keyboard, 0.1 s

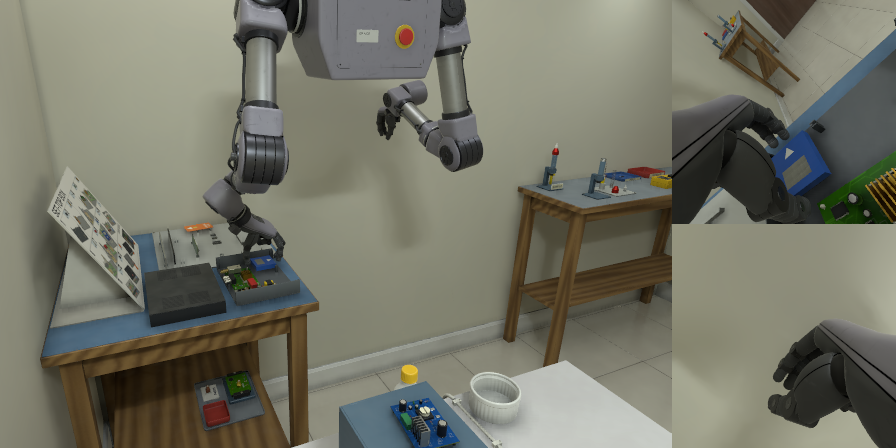R 175 274 1671, 0 93 37, -47 -33 82, 14, tips 15 32 124, 22 62 125, 5 62 126, -11 41 66, -27 38 59. L -198 541 1205, -8 98 18, -90 1 -44, 69, tips 15 -5 124, 24 -89 125, 5 -89 125, -11 -40 66, -27 -38 59. Base. Camera 566, 0 34 94, 100 -1 0

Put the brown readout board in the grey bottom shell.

L> r9
